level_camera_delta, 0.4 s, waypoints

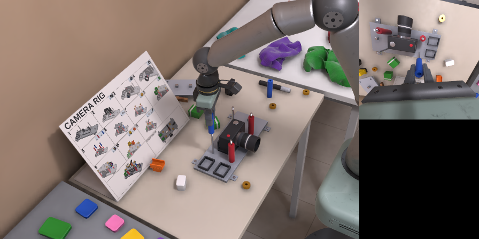R 6 893 960, 0 100 0, -32 0 -95, 19. Base. Camera 1063, -7 68 73, 99 10 0

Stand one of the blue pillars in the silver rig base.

R501514500500500500494
